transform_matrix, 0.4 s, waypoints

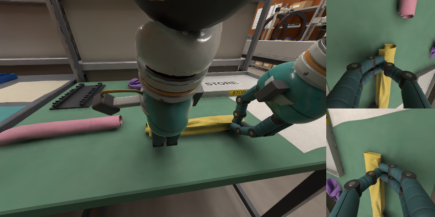R 380 -218 36, 49 0 -87, -87 0 -49, 0, tips 0 -6 147, 12 5 147, -12 5 148. L 382 -36 36, 48 0 -88, 88 0 48, 0, tips 0 4 146, 12 -1 146, -12 -2 146. Base. Head -9 31. Camera 197 -14 202, 84 -13 -52, -15 -99 0
right matrix: 0.004 -0.874 0.486 0.380 -1.000 -0.004 0.002 -0.218 0.000 -0.486 -0.874 0.036; gripper: 0.000; thumb: 0.000 -0.006 0.147; index: 0.012 0.005 0.147; middle: -0.012 0.005 0.148
left matrix: 0.000 0.875 0.483 0.382 1.000 -0.003 0.005 -0.036 0.006 0.483 -0.875 0.036; gripper: 0.000; thumb: 0.000 0.004 0.146; index: 0.012 -0.001 0.146; middle: -0.012 -0.002 0.146
base: 0.000 0.000 0.000
head: -0.149 0.549

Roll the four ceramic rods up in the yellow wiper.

right matrix: 0.010 -0.867 0.499 0.370 -1.000 -0.006 0.011 -0.214 -0.006 -0.499 -0.867 0.029; thumb: 0.000 0.008 0.140; index: 0.012 -0.005 0.143; middle: -0.012 -0.006 0.143
left matrix: -0.001 0.866 0.500 0.373 1.000 -0.001 0.005 -0.036 0.005 0.500 -0.866 0.030; thumb: 0.000 -0.007 0.140; index: 0.012 0.006 0.142; middle: -0.012 0.006 0.143
